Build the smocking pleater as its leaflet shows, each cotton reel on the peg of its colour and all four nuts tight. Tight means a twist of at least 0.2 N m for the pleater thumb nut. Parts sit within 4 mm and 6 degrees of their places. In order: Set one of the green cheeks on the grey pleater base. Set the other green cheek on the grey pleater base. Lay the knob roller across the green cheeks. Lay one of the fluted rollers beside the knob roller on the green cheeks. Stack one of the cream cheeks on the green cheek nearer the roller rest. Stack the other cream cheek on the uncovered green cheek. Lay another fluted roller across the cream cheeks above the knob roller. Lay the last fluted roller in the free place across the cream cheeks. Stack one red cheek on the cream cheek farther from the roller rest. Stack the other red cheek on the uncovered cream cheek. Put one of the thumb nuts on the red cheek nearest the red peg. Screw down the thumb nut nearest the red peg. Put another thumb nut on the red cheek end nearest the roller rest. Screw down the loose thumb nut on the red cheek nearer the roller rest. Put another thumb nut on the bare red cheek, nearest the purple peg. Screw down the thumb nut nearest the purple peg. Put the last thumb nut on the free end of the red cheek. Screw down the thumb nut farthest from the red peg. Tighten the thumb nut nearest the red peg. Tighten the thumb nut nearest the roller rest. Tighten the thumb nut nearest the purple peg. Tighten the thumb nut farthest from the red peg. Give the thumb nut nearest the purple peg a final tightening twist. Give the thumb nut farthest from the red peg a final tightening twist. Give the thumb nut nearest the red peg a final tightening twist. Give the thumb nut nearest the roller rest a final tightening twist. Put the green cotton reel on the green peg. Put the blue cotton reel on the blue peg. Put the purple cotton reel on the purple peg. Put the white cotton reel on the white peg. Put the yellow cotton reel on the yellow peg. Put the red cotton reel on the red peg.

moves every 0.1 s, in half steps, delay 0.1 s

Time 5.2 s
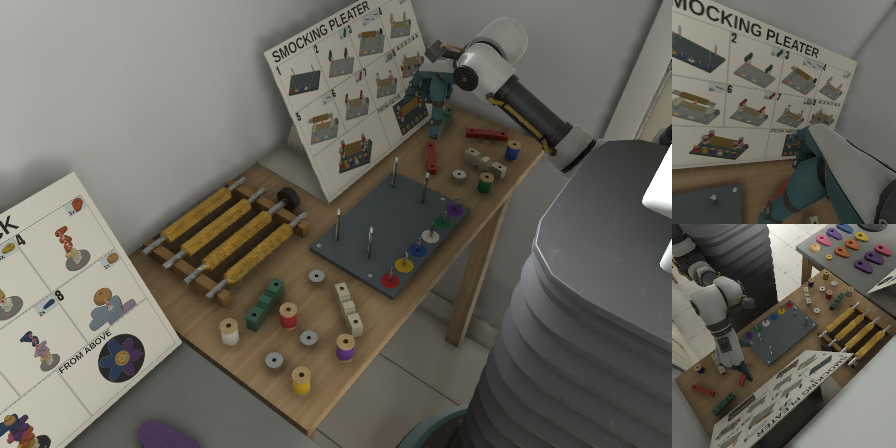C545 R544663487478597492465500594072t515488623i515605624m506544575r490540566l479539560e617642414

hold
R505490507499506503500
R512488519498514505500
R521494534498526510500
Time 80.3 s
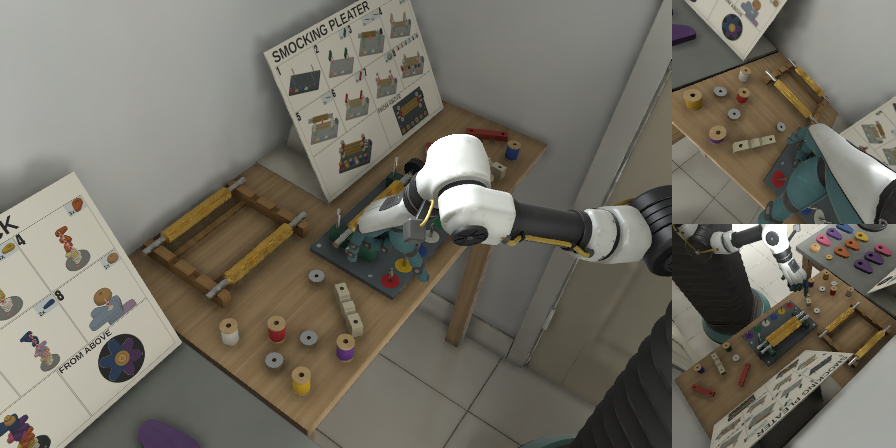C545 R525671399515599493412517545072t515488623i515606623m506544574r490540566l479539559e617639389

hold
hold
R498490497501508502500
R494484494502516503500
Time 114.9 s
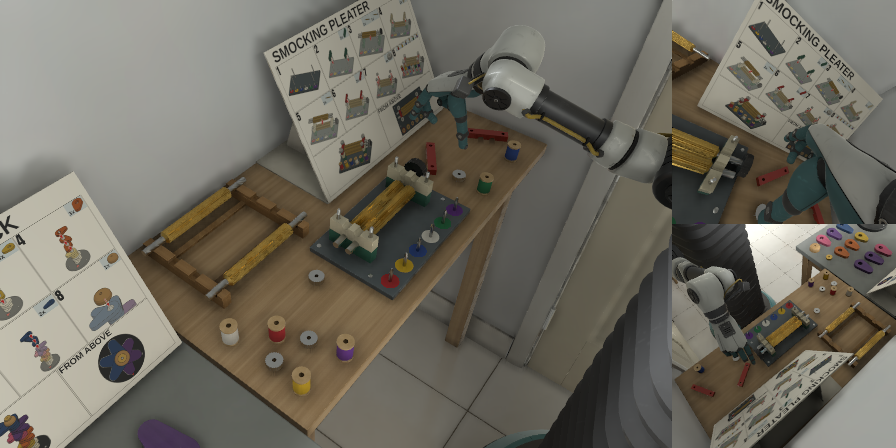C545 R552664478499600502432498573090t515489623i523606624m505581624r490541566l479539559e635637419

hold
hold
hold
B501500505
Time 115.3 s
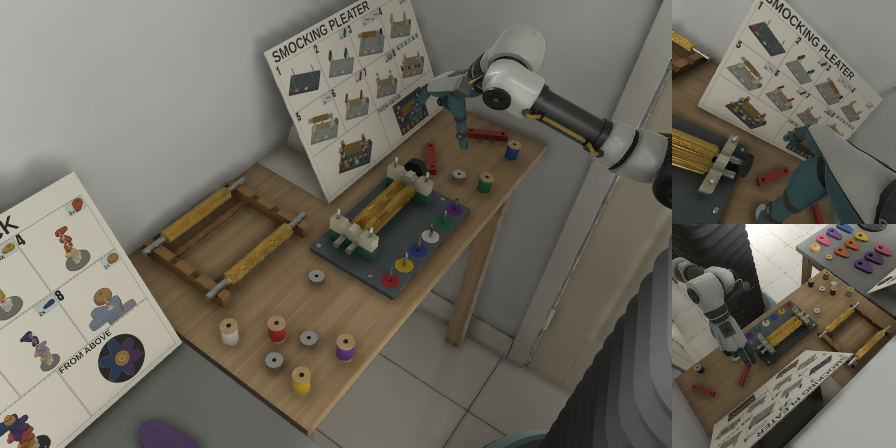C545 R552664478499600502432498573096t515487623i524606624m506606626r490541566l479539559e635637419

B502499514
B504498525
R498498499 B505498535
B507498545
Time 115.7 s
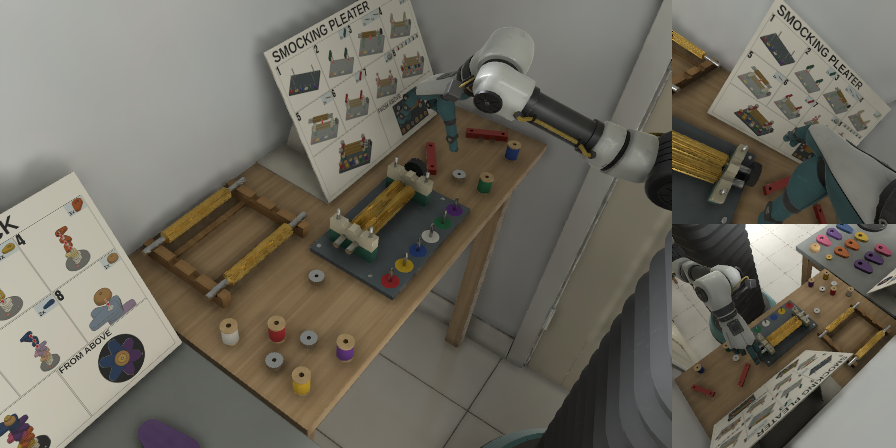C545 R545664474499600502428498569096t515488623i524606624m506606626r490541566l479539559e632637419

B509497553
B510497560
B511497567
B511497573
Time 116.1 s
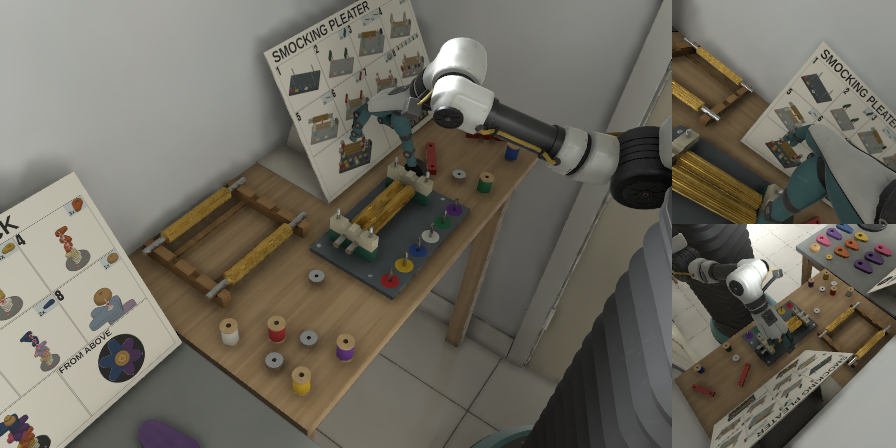C545 R522664459499600502418498557096t515488623i524606624m506606626r490541566l479539559e618637420

B512496577
B513496581
B513496582
B513496582
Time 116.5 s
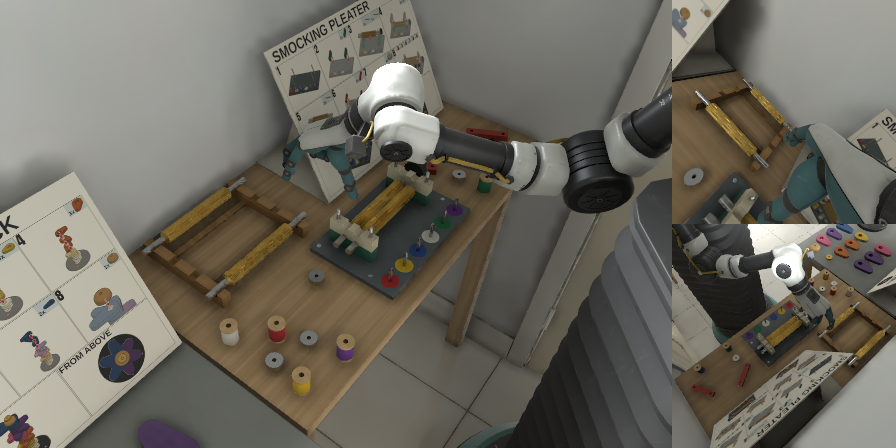C545 R495664433498600502407498536096t515488623i524606624m506606626r490541566l479539559e598637416

B513496580
B512497577
B512497573
B511497569
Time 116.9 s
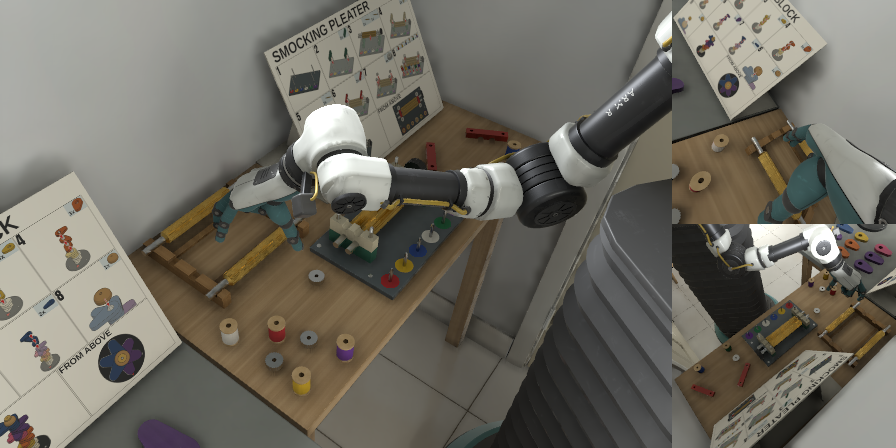C545 R474664399498600501401498513096t515488623i524606624m506606626r490541566l479539559e578637408

B510497562
B508497555
B507497546
B506498537
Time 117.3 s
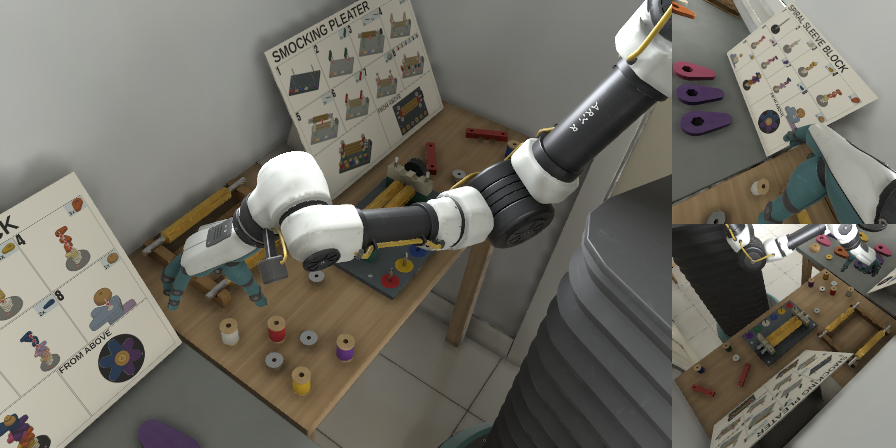C545 R464664372498600501400498495096t515488623i524606624m506606626r490541566l479539559e564637398

B505499527
B503499517
hold
hold
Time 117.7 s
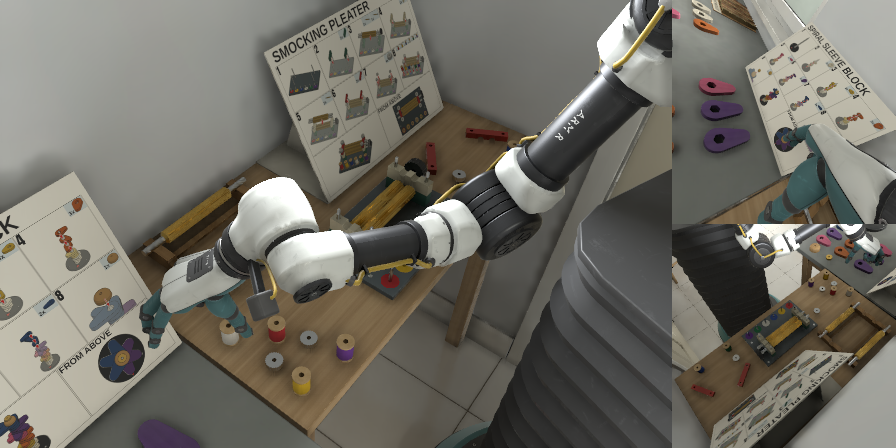C545 R461664360498600501401498488096t515488623i524606624m506606626r490541566l479539559e558637393

hold
R501482508500502500500t500512501i500484501m500488499 B500500501
R498470520500506500500
R491468551500514502500t500514501i500487501m500489500
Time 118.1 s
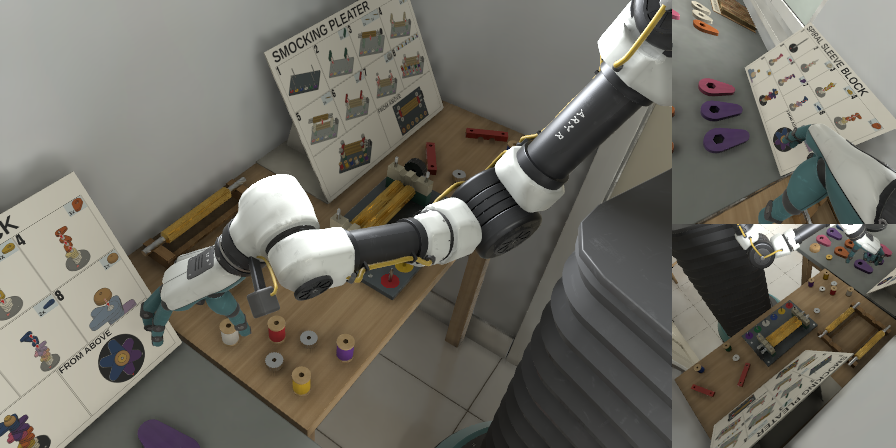C545 R461662361498600501401498489088t515494624i524596626m506599625r490541566l479539559e558637393

R486480582500522502500t500512500i500488500m500488500
R484492604500528504500t500513500i500488500m500488500
R483504610500530504500t500512500i500490500m500488500
R483512610500530504500t500511500i500489500m500488500
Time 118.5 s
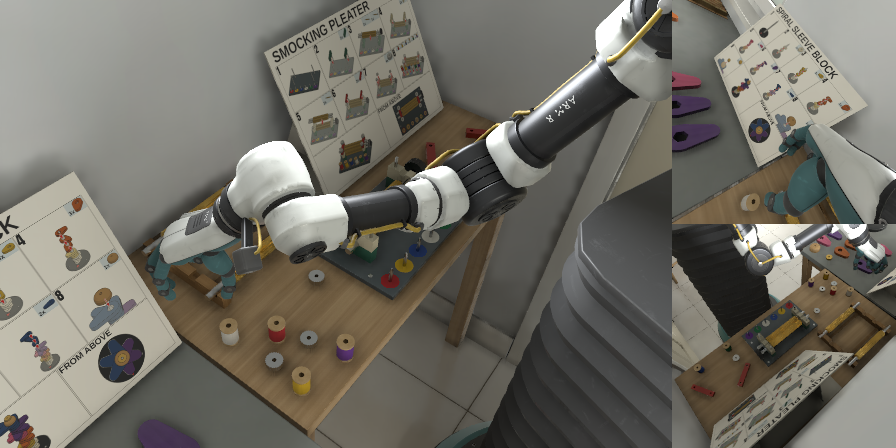C545 R458660378496600501400496504057t515510624i524580626m506584625r490541566l479539559e555634405

R483516608500530504500t500510500i500495500m500488500
R483518610500530504500t500508500i500495500m500495500
R483522610500530504500t500503500m500496500
R483522608500530504500t500499500m500499500
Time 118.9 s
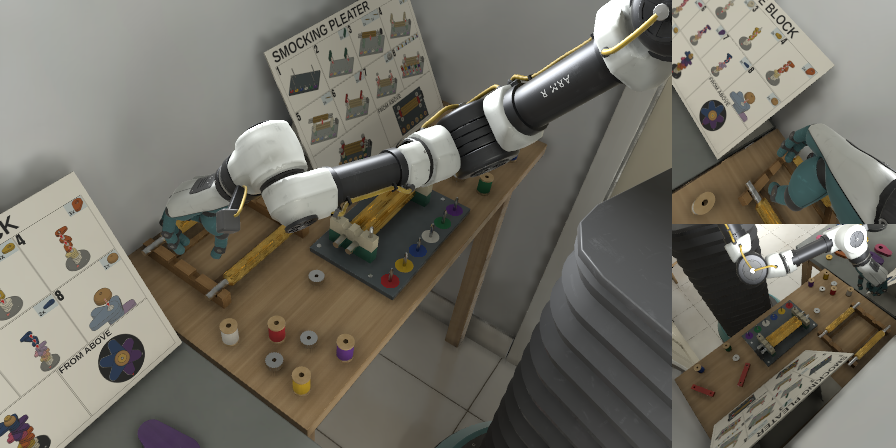C545 R454664400494600502403494525036t515521624i524572626m506573625r490541566l479539559e555628422

R483524608500530504500t500504499i500496499m500496499
R481524608502530504500t499500500i500499500m501500500
R483526608502530504500t500506499i500497499m500498499
R482526602502528504500t500500501i500502500m500501500
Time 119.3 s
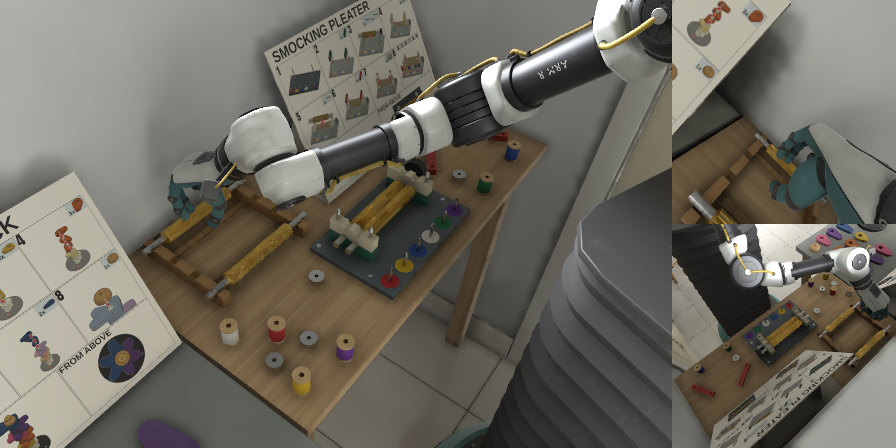C545 R450669422493600504411492544032t515523624i524569625m506571625r490541566l479539559e554622432

R485526594502526504500
R487520574502520502500m500501501
R491516553502516502500t500499500
R497514530
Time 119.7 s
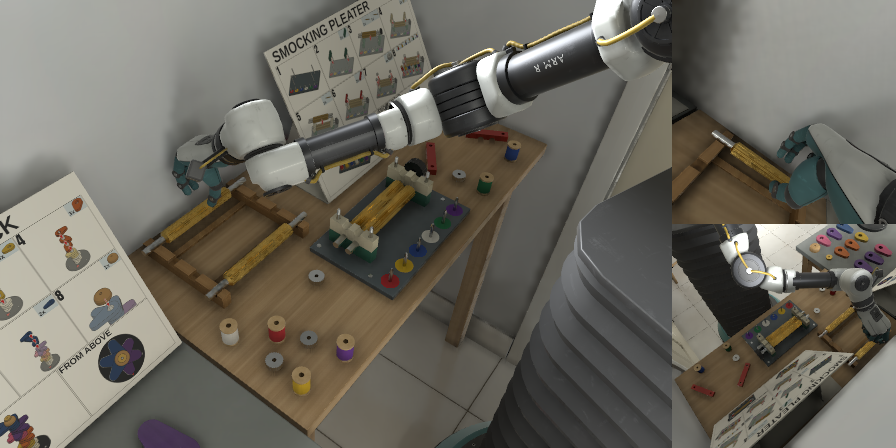C545 R447674440492600506419490558033t515523625i524571625m506571625r490541566l479539559e552619434

R499512512
R501506506500502500500
hold
Rm500503500
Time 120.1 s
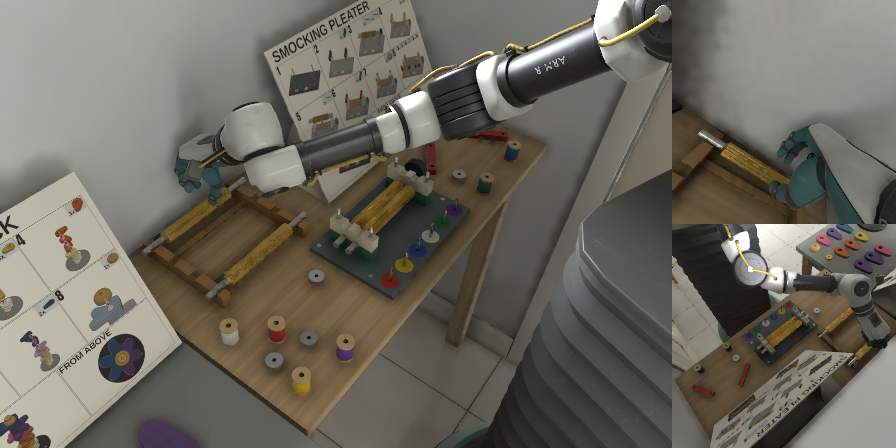C545 R447676442491599506421489560032t515523625i524571625m506568625r490541566l479539559e551620432

Rm500504500
Rm500505500
R496502496500498498500m500506501
R489512487m500507501
R482530486500496498500m500507501
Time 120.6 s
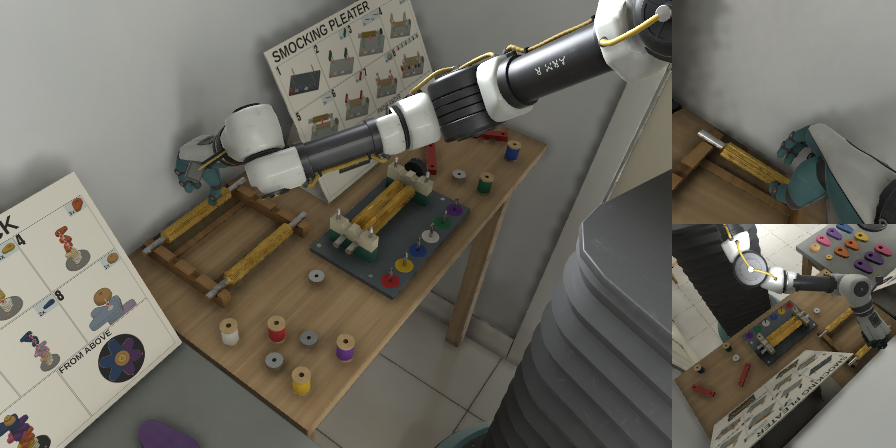C545 R446677442490599507421488560032t515523625i524571625m506568625r490541566l479539559e551620432

R483550492m500507501
R488554499m500508501
R490544503498498496500
R490526505t500506499i500496500m501497500
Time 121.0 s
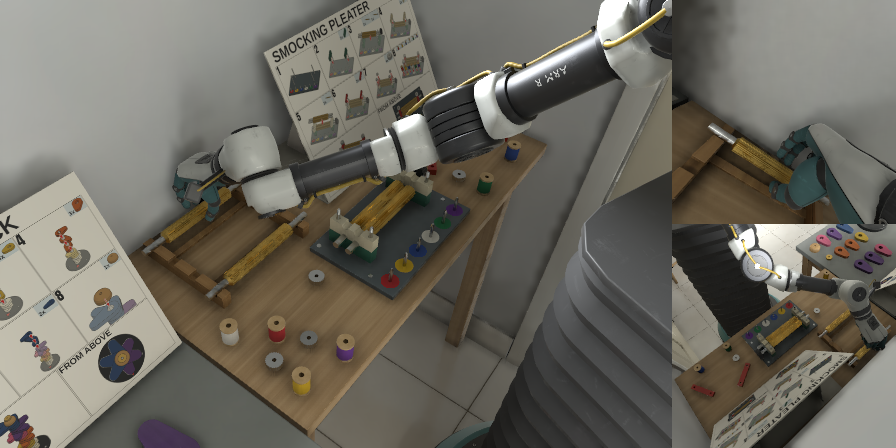C545 R445686440490599508421487559032t515523625i524571625m506568625r490541566l479539559e548623424

Rm501501500
R494510505t500506500i500496500
Ri500496500
Rt500503500i500496500m500505501
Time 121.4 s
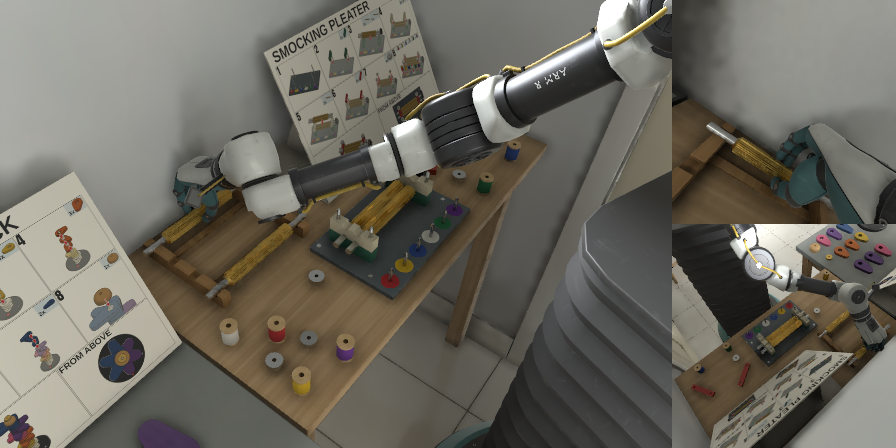C545 R444687441488599508421486559021t515528624i524567625m506563624r490541566l479539559e548624422

Rt500498500i500496500
Rt500498500i500496500
Rt500505499i500499500m500499500
Rt501514496i499495498m500496498r500500498l500500498
Rt502522494i498491497m500492497r500500497l501500497
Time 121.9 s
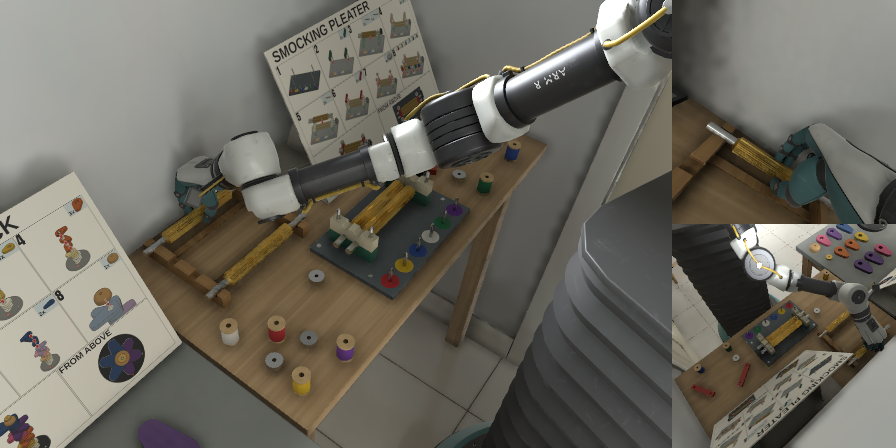C545 R444687441488599508421486559020t515528624i524563626m506562625r490541566l479539559e547624422

Rt502524492i498490497m500492496
Ri499491497r500500497l501501497
Rr500500497
Rl500500498
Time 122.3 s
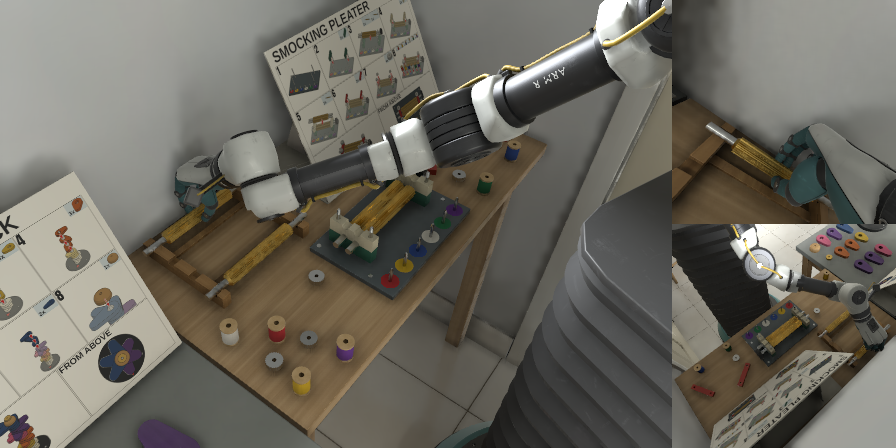C545 R444687441489599508421486559017t515530624i523562625m506561625r490540562l479539556e547624422

Rr500500497l500500498
R498504500
R498488500r500501497l500501498
R498464498
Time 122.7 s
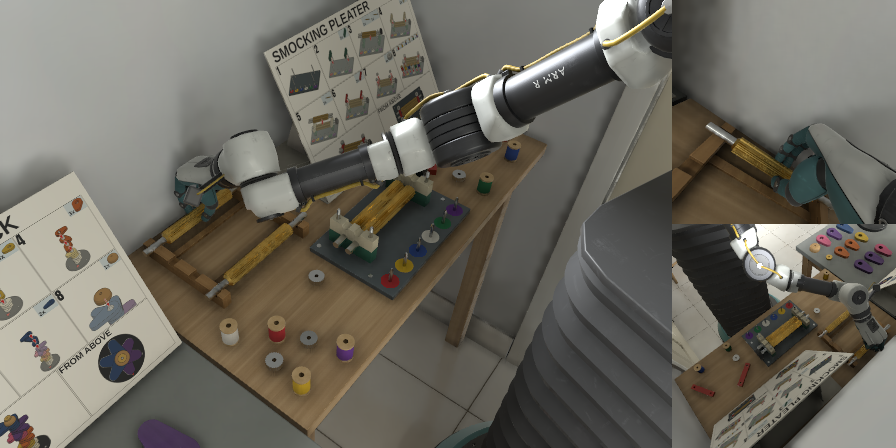C545 R444687441489599507421487559017t515530624i524562625m507561625r490540559l479540553e547624422

R501426490497496494500
R508392477498492496500i499492498m499490496r499501499l500501499
R524396453495486492500t501508497i499496499m499496499l500501499
R535410430495480490500i499495499r500501499l500501499
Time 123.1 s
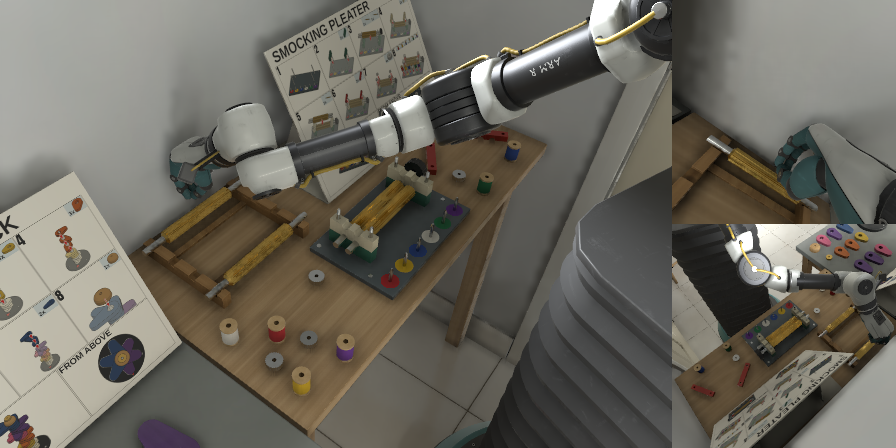C545 R444673439491599506419490557000t516547619i523556623m506554622r490542557l478541552e549620430

R535438426495480490500t499491505i501501502m501501503r500498509l501498508
R522470454t499492505
R508492483498494496500t499495504i501499502m501500503r500499508
Rt500502501i500496500m500497501
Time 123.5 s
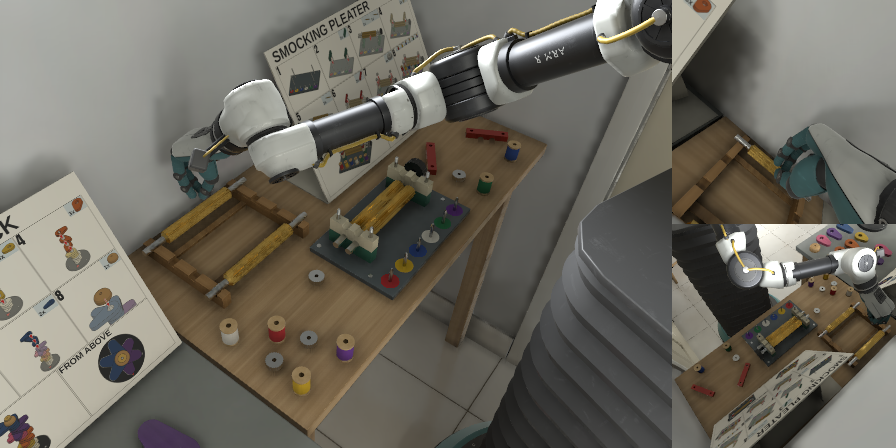C545 R450664428495600503413495549001t515540624i524556625m507554625r490540565l479539559e552616438

Rt500504500i500495500m500496500
Rt501504499i499497499m500498499
R500502504503502506500t500500499i500502499m500502499
R499514514507506511500t500491500i501511501m500510500
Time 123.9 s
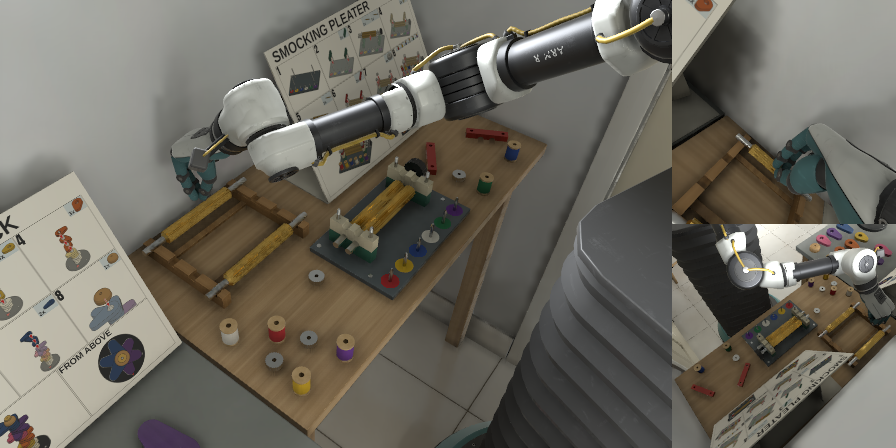C545 R450664428496600502413495548000t515542624i523552625m507552625r490540566l479539559e552615439

R495530529512512519500t500483500i501513501m500513500
R492544539517516526500t500483500i500514500m500515500
R492548539517514526500t500489500
R495546531516512522500
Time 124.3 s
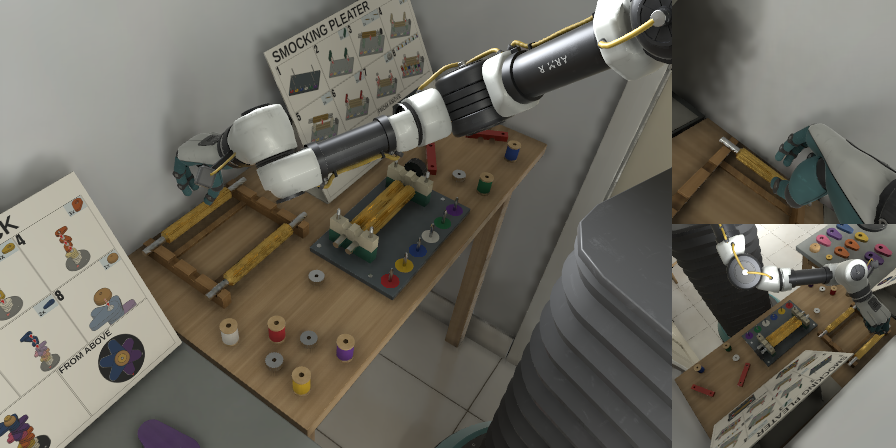C545 R448671435483598511419479554026t515526624i524567625m507567625r490540566l479539560e555620435

R498532518510506515500i500502500
R501522506505504508500
R500510502
hold
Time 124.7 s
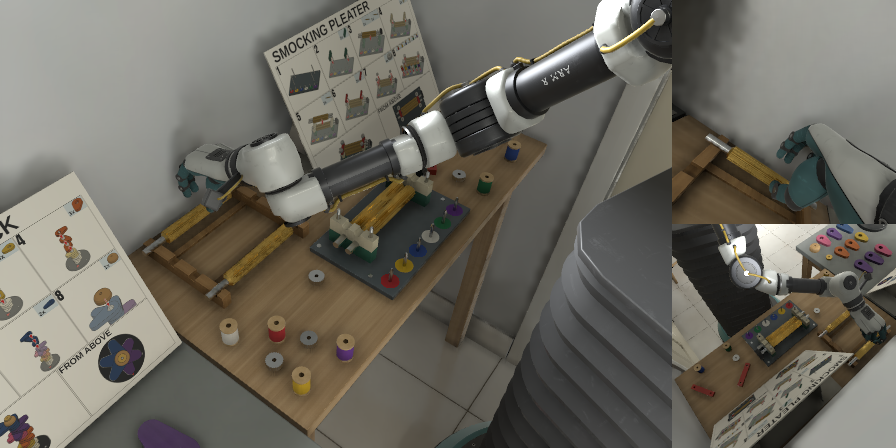C545 R447677439475595518423469556032t515523624i524570625m507570625r490540566l479539560e557625430

hold
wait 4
R500496498
hold
hold
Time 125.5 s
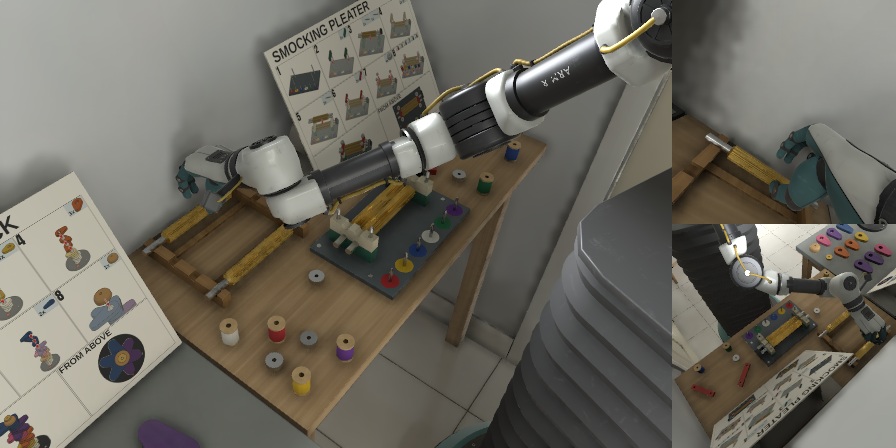C545 R446678439475595518423469556032t515523624i524570625m507570625r490540566l479539560e556625429

R502496498
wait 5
R498510500
R494524505
R491538507
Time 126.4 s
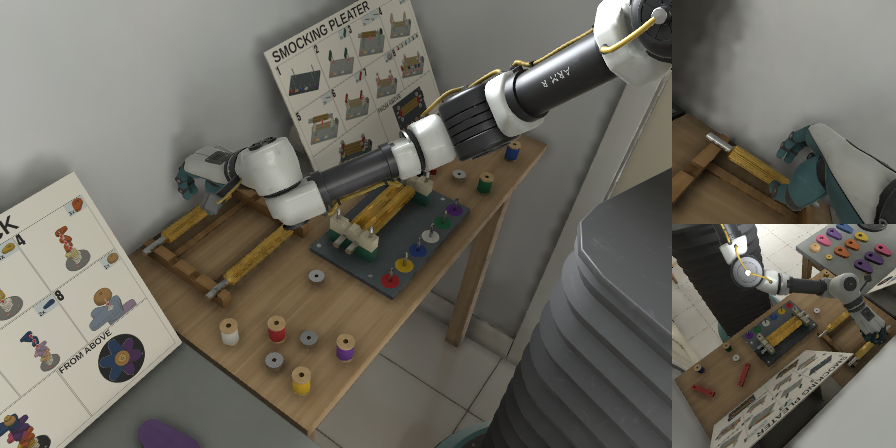C545 R446679439475595518423469556032t515523624i524570625m507570625r490540566l479539560e556625429

R489544507
R490538505
R494524503
R498510502
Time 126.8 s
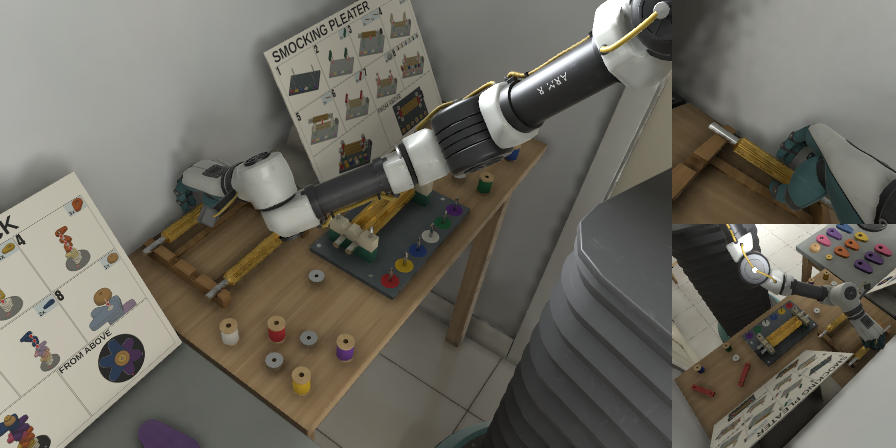C545 R444687440475595518423469556032t515523624i524570625m507570625r490540566l479539560e553627422

hold
R502496500
Rt500505500i500496500m500496500
hold
Rt500505500i500496500m500496500
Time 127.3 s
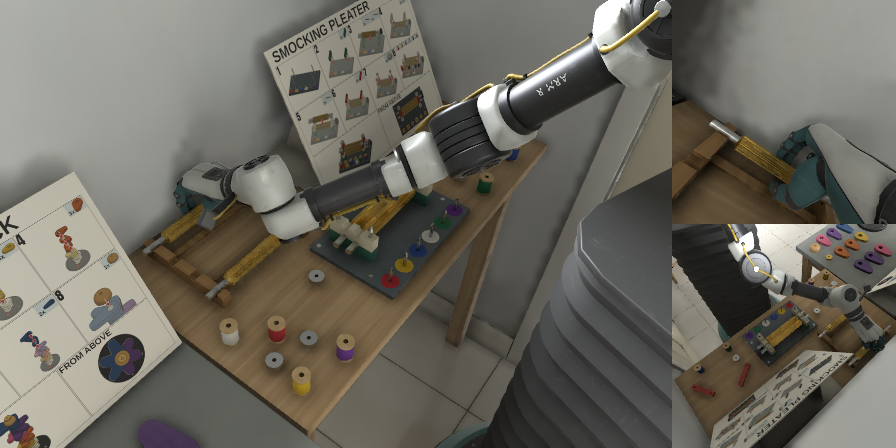C545 R443689441475595518423469556030t515524624i524569625m507569625r490540566l479539560e552627421

Rt500504500i500496500m500496500
Rt500504500i500496500m500496500
Rt500504500i500495500m500496500
Rt500507498i499497499m499497499r500500499l500500499
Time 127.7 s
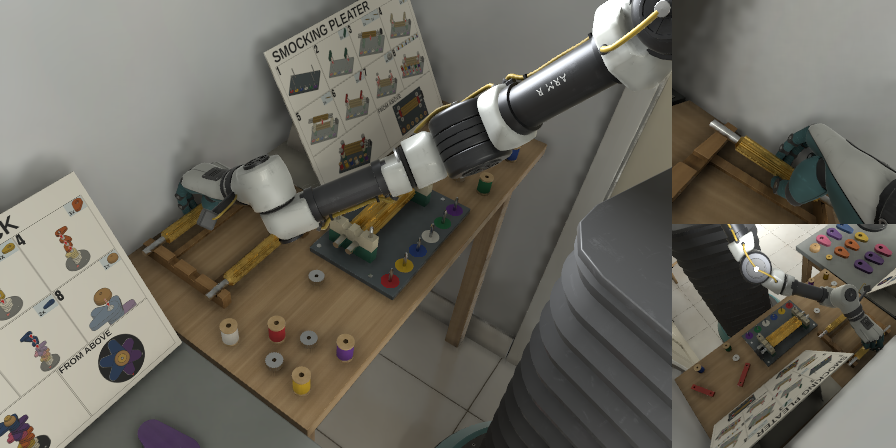C545 R443688441475595518423469556020t515529625i524564626m507564625r490540566l479539560e552627421

Rt501515495i499493498m499494497r500500497l500500497
Rt502522492i498490497m499491496
Ri498490497r500500497l501500497
Rt502522493i498489496m500489496r500500497l501501498
Rt502521493l501501498
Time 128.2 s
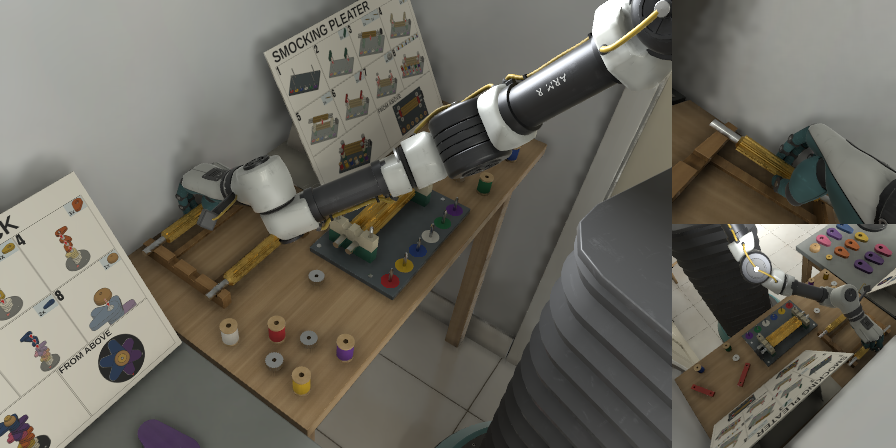C545 R443689441475595518423469556018t515531624i523564625m506564625r490540563l479539557e552627421

Rr500500497l500500498
hold
R502486498m499490496r500501497l500500498
R504472496
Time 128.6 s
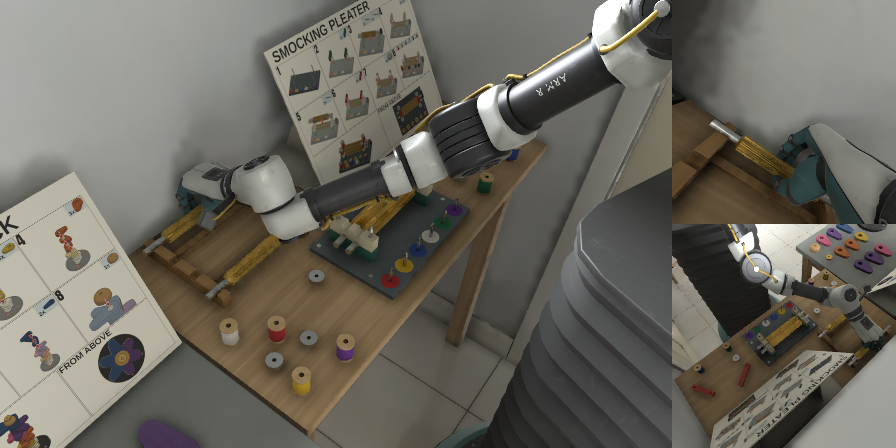C545 R443689441475595518423469556017t515531624i523563625m507563625r490540560l479540554e552627421

R509454485500496498500
R516440462495488494500r500501498l500501499
R530436437493482489500
R538438422490478485500
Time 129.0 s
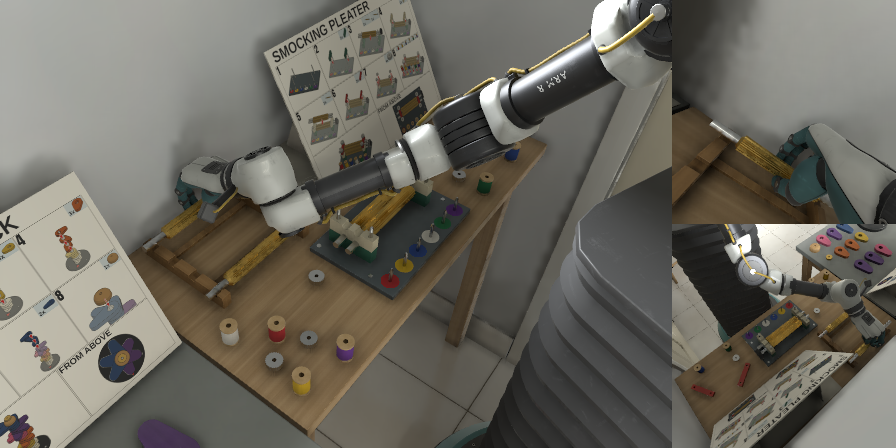C545 R445683438476596516421471554017t515530624i523563625m506563625r490541558l479540552e555626426

R541444411490476483500r499501499l500501499
R541448409490474481500
R541452409492474481500
R539454412492474481500
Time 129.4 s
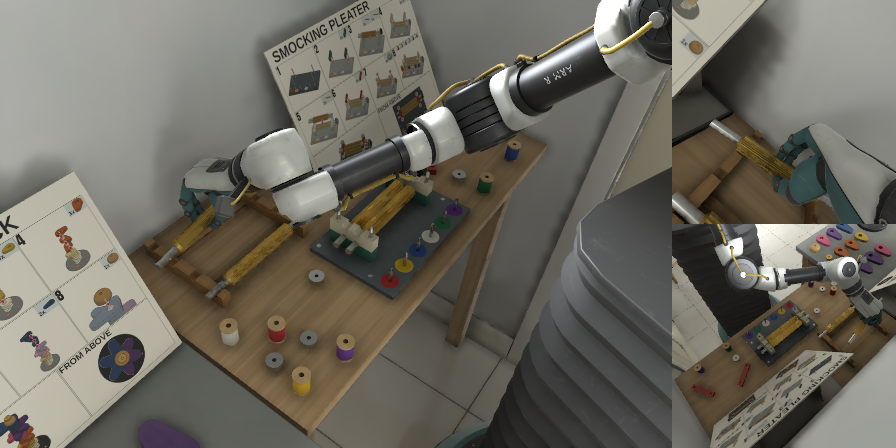C545 R453673421485599507411483542017t515530624i523563625m506563625r490542556l478542551e559624433

R536460420494476482500
R529464433495480486500
R521472448497484488500
R514478462497490492500
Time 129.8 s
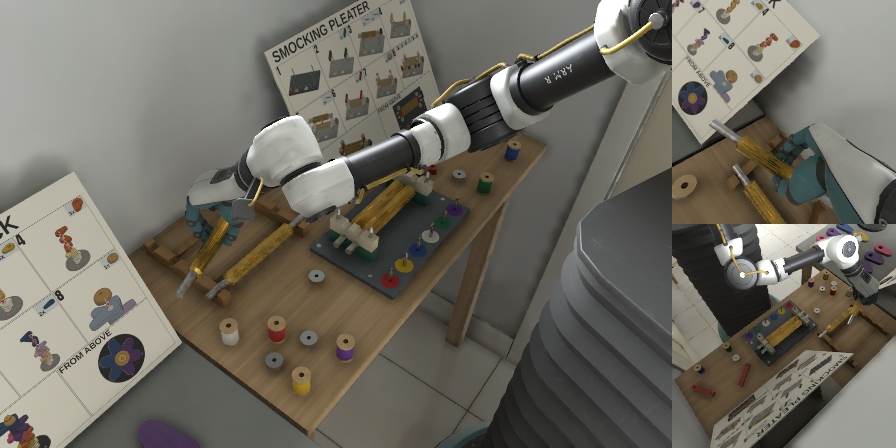C545 R460666405496600502404496528017t515531624i523563625m506563625r490542556l478542551e559624433

R510484475497494494500
hold
hold
hold
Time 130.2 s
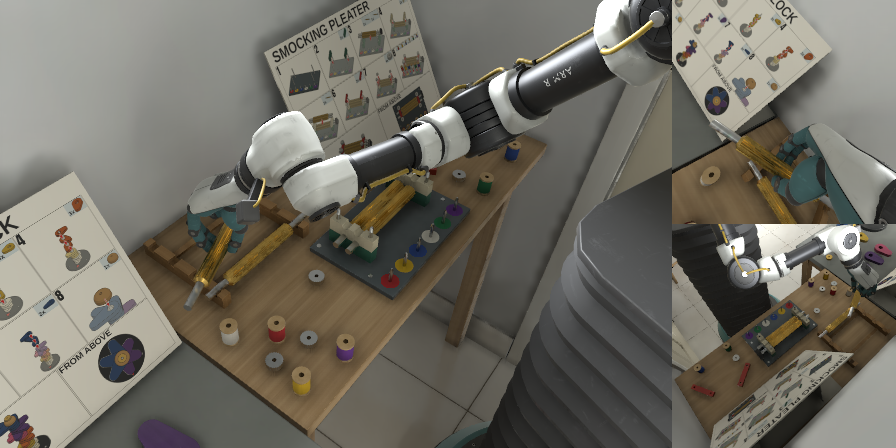C545 R462664400500600500403500523017t515531624i523563625m506563625r490542556l478542551e558625431

B500500499
B500501493
B500502482
B499504469
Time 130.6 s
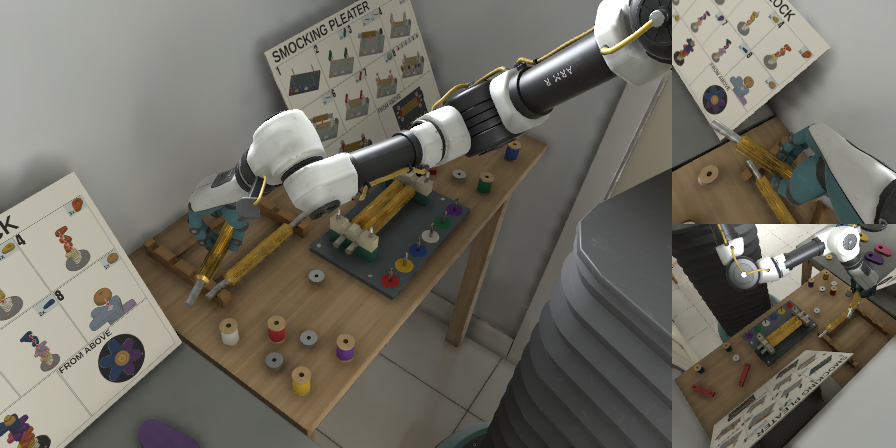C545 R463664402500600500403500524017t515531624i523563625m506563625r490542556l478542551e559625431

B499505457
R506492499 B499506446
B499507437
B498508430
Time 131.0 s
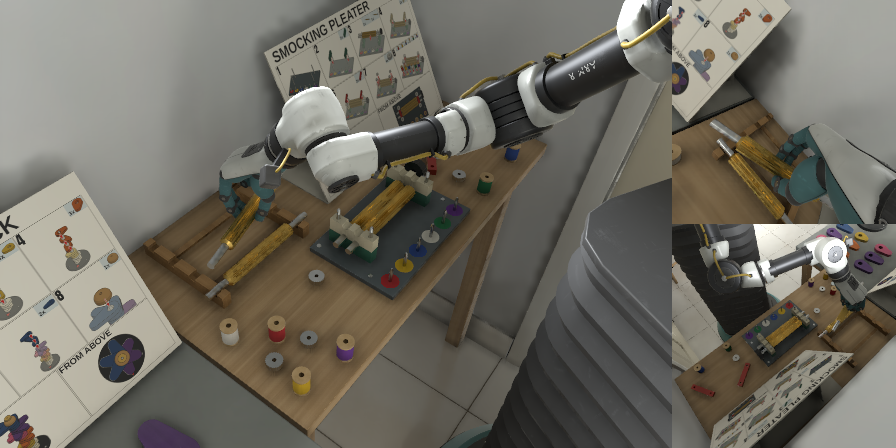C545 R473664421500600500407500537017t515531624i523563625m506563625r490542556l478542551e570625436

B498509426
B498509424
B499509423
B499509425
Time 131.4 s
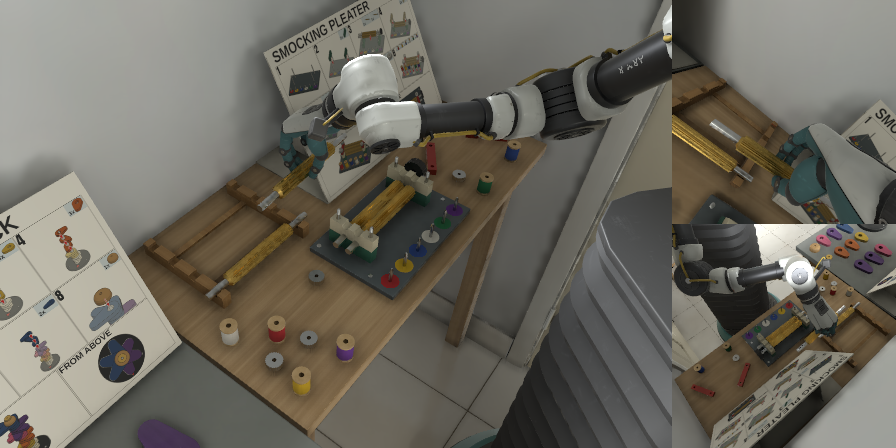C545 R494664449500600500418500557017t515531624i523563625m506563625r490542556l478542551e592625441

B499508430
B498507437
B499506446
B499506456
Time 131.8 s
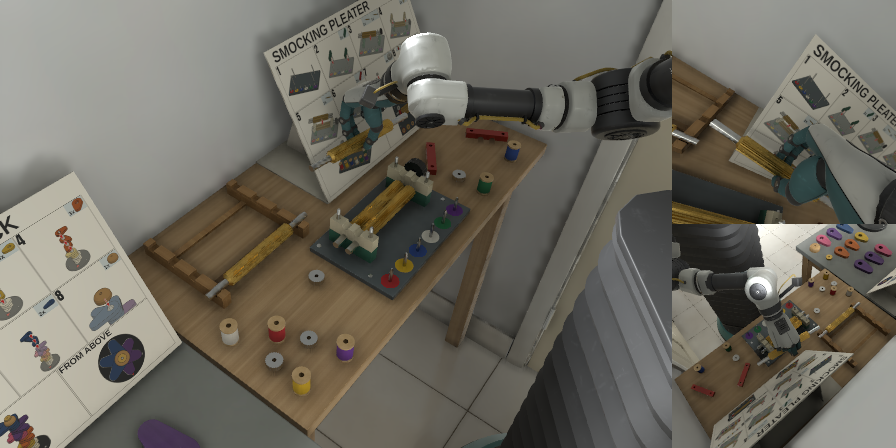C545 R518664469500600500431500572017t515531624i523563625m506563625r490542556l478542551e613625442

B499504468
B499502481
hold
hold
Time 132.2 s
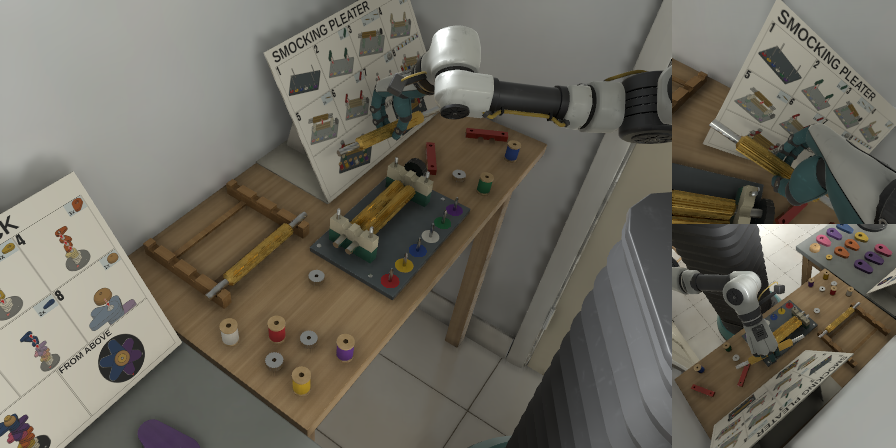C545 R530664476500600500437500578017t515531624i523563625m506563625r490542556l478542551e624625441

hold
hold
hold
hold
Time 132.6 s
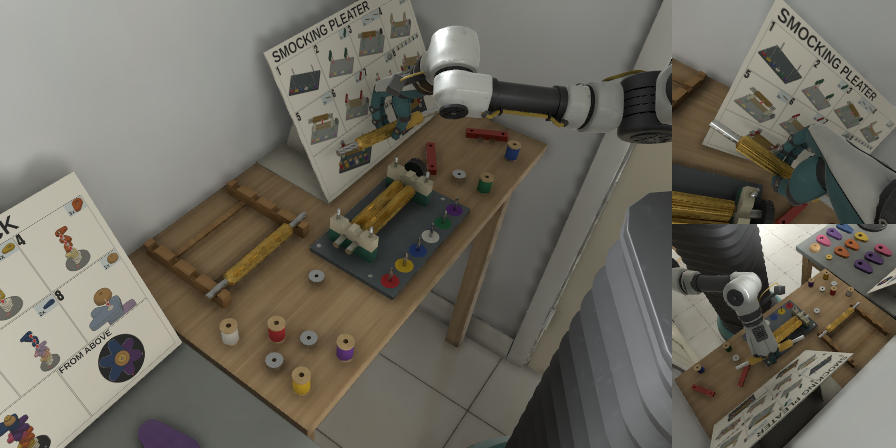C545 R529664476500600500437500578017t515531624i523563625m506563625r490542556l478542551e624625441

hold
hold
R498494480497496497500
R493496457494490494500
R485498426489482491500
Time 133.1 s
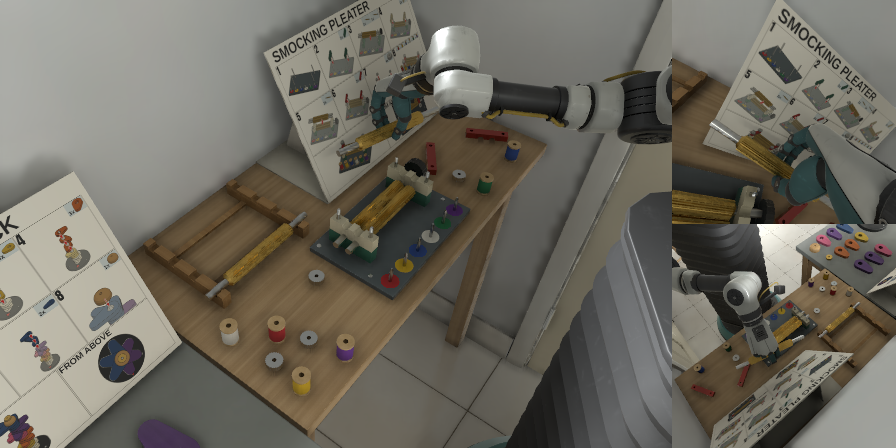C545 R529664475501600499437501577017t515531624i523563625m506563625r490542556l478542551e624626440

R481502405486476488500
R480504395486472485500
R481512399486474485500
R485520423489480488500
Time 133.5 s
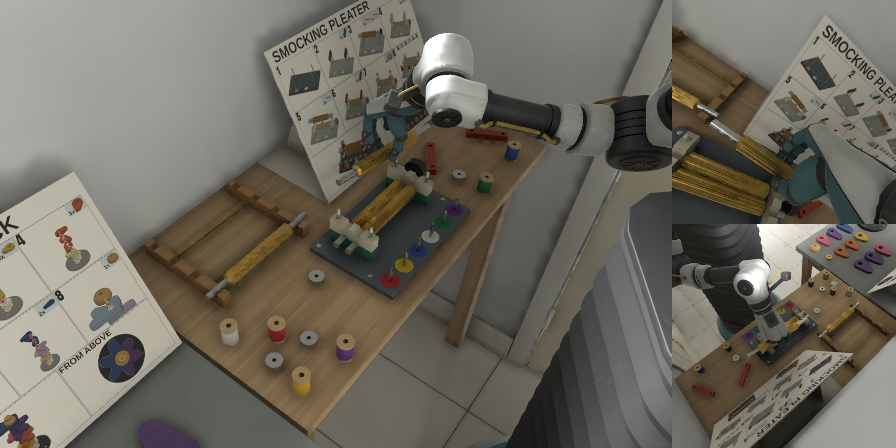C545 R526666458509599492427512567017t515531624i523563625m506563625r490542556l478542551e618632430

R491526450492488491500
R496522476
R499514490499498499500t501522492i499490497r500501500
R500504497
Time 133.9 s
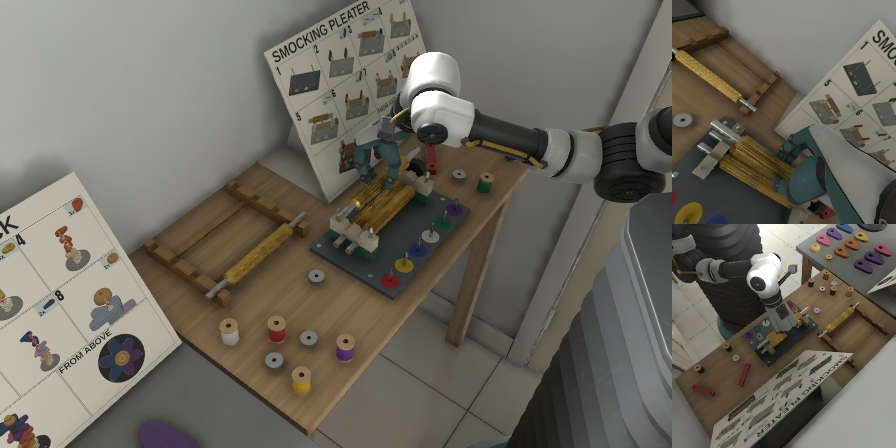C545 R524671446517598487421521558017t515531624i523563625m506563625r490542556l478542551e612636421

hold
hold
hold
hold
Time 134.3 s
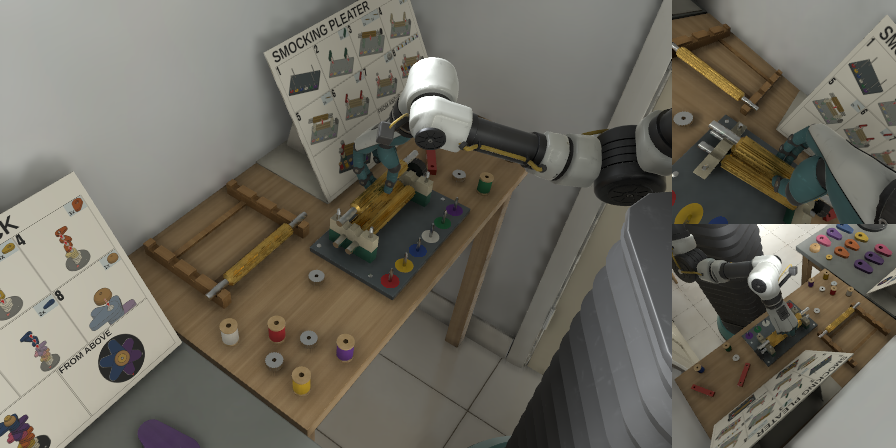C545 R524673446517598487421521558017t514531624i524563625m506564625r490543556l478542551e612637420

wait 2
R501494499501502499500
R500498497504502499500
R499500496504502499500
R499502496501502499500
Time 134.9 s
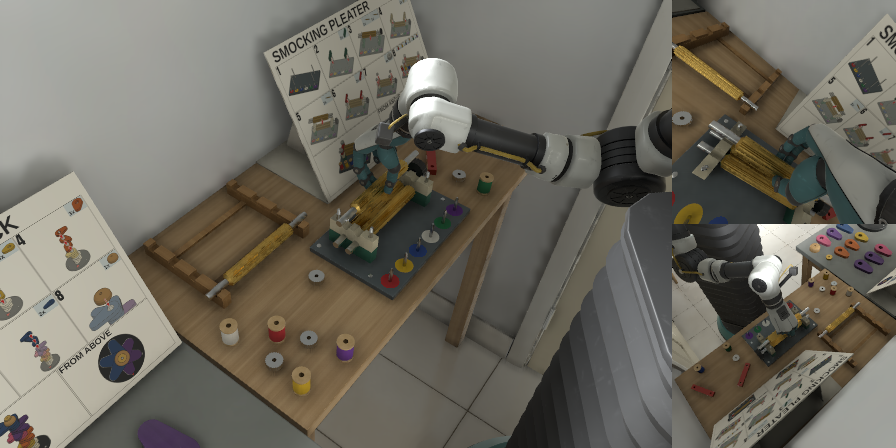C545 R524673446517598488422521559017t514531624i524563625m506564625r490543556l478542551e612637419

R500504497
R501506499
R501504499
R501502499
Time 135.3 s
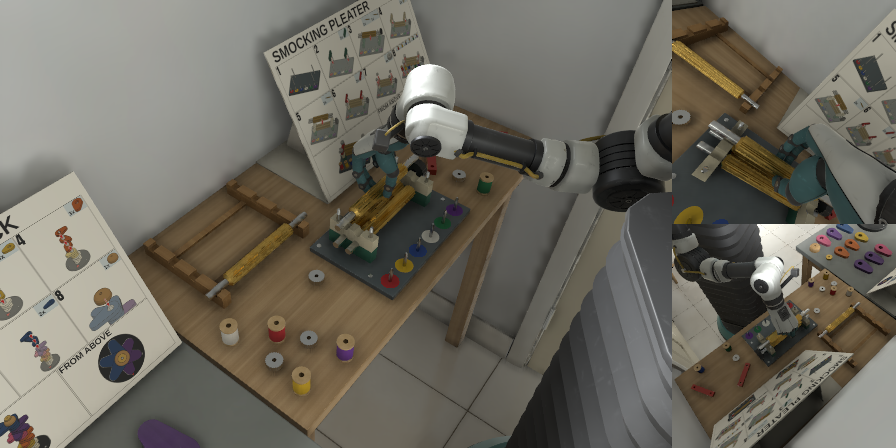C545 R524675446518598489423521560017t514531624i524563625m506564625r490543556l478542551e611638418

R500504497
R500504497
R501504499
R501504499
